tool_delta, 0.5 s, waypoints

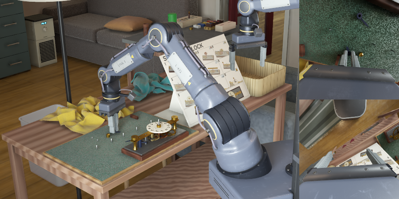R 341 584 1760, 0 100 0, -96 0 -28, 110. L -165 805 1714, 0 100 -1, -50 -1 -86, 11. Base. Camera 1632, -1 37 93, 100 4 0

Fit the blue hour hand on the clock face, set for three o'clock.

R500500500500500500500 L541499451500500553489 B500500500
